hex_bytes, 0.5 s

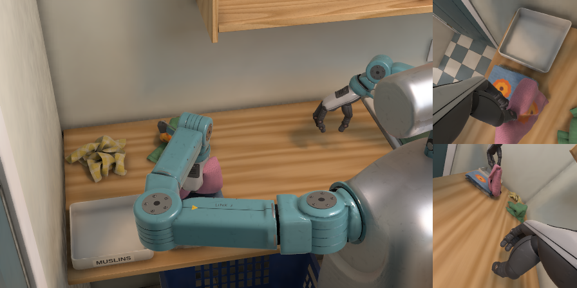R 343 1122 1424, 0 100 0, -100 0 6, 36, tips 15 21 124, 21 72 125, 4 72 125. L -44 1085 1176, 12 68 72, 11 -73 67, 0, tips 19 -33 126, 21 -50 125, 7 -48 125. Base. Camera 1234, 1 64 77, 100 -1 0

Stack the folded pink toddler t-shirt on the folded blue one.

8008008008008008009FC8008008008008008008008008007BF6E97E97C781B7F1FFF800800800800800800800800800800800800
